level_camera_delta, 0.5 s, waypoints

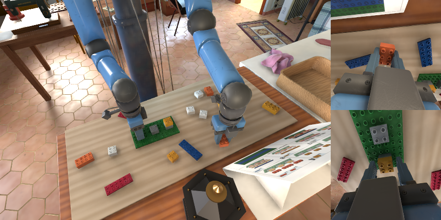R -151 581 398, 0 100 0, 37 0 -93, 48. L 169 576 346, 0 100 0, -99 0 -14, 30. Base. Camera 1432, -6 75 66, 100 7 0

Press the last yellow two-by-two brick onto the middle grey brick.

R510465490500500500500 L500501499501500500470 B500500500
